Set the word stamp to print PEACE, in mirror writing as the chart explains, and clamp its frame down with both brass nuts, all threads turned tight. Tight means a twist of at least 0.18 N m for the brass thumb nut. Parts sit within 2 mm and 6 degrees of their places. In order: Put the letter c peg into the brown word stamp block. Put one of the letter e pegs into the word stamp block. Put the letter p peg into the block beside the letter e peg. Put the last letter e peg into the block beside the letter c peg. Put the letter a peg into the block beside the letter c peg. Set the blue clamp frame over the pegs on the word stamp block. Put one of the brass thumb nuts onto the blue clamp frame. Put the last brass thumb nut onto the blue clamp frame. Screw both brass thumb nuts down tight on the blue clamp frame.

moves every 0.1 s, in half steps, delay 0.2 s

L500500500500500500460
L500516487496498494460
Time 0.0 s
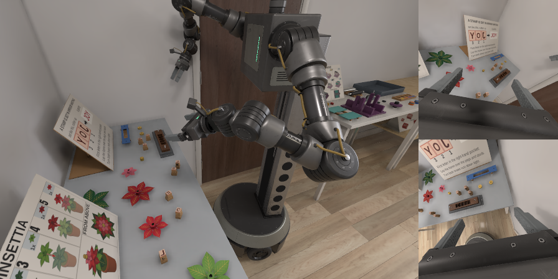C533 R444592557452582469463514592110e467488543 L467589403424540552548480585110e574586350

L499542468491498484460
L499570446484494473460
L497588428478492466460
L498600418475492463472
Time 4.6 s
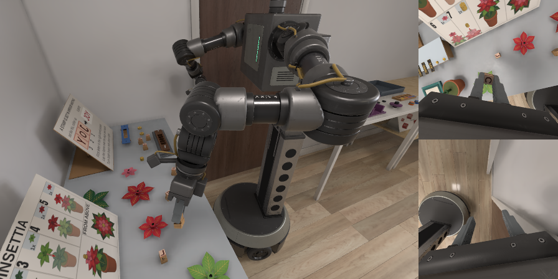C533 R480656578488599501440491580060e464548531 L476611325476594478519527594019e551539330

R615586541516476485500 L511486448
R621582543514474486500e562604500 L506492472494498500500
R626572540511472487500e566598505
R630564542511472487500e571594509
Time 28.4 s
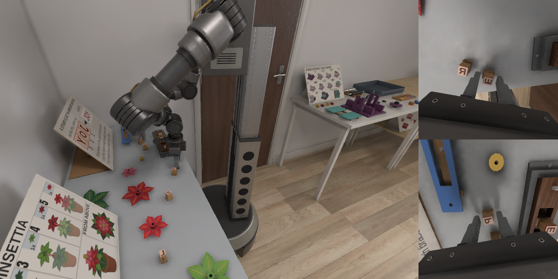C533 R400659489500600500584500555034e466597529 L459659437500600500500500600036e442566381

hold
hold
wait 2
R500468500 L500470500
R506436502498502499500 L496438500
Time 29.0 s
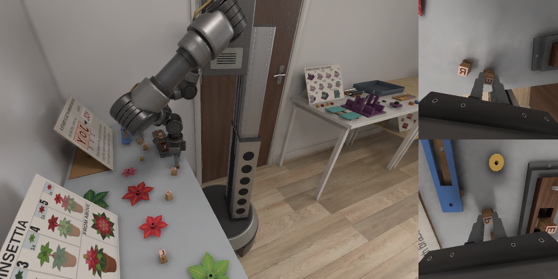C533 R400659489500600501584500555019e465597530 L459659437500600500500500600019e442566381

R532414512498508499500 L473412498501500509500e453444506
R562420527500516500500 L445408492502500518500e439418509
R592438540503520499500 L415414488502500522500e445408494
R607464546501520498500 L397430485502500522500e464420476
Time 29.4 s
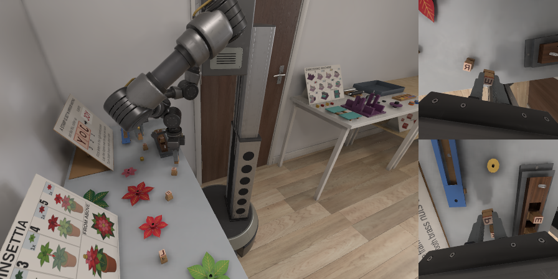C533 R401649489500600499585501553019e469598529 L457649437498600501500499600019e437561381

R596494540501518498500 L385454481504500523500e492440459
R572512529501514498500 L381474481504500525500e508464450
R542518518501508498500 L396494483504500523500e525492450
R521514508 L420508485504500518500e530510460
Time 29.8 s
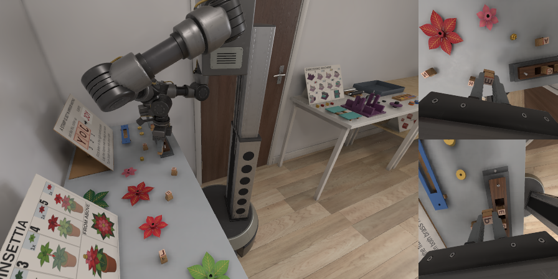C533 R420640497499600500591501541019e485602537 L438635434483598503500497600019e429545378

R508508503500502500500 L452514491502500511500
L477512498
L496508500501500503500
hold
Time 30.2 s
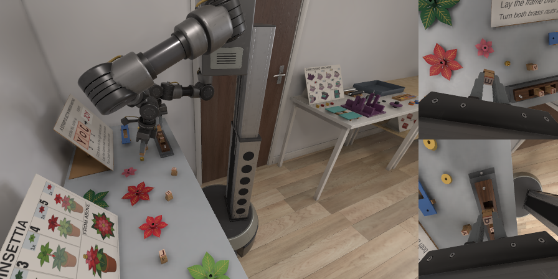C533 R426643500500600500593500538019e490602541 L422635431471596505501495600019e433544370

L500500500
hold
L500500500
hold
